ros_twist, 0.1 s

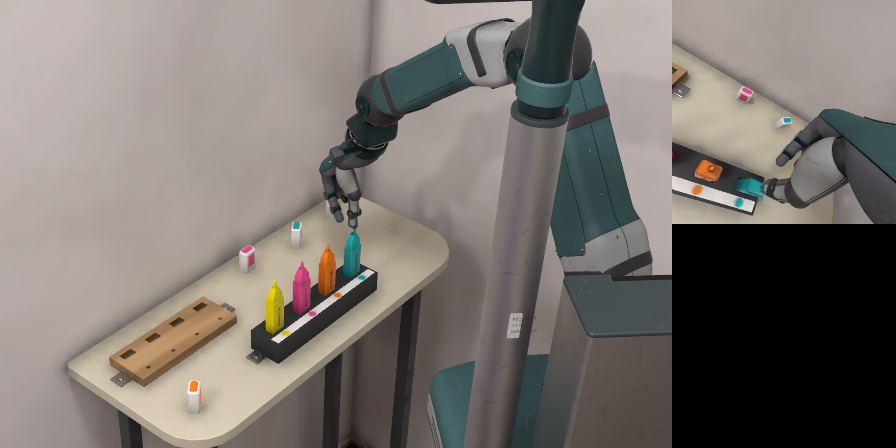R 513 270 132, -23 -12 -97, 85 47 -26, 10, tips 15 28 125, 15 64 126, 7 44 74. Base. Camera -905 455 1083, 82 -10 -56, -10 -99 3

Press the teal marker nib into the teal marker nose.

twist: {linear: {x: 0.003, y: 0.001, z: -0.024}, angular: {x: 0.00, y: 0.00, z: 0.00}}
gripper: {position: 0.010}
thumb: {thumb_x: 0.000, thumb_y: 0.000, thumb_z: 0.000}
index: {index_x: 0.000, index_y: 0.000, index_z: 0.000}
middle: {middle_x: 0.000, middle_y: 0.000, middle_z: 0.000}
cmd_vel: {linear: {x: 0.000, y: 0.000}, angular: {z: 0.00}}
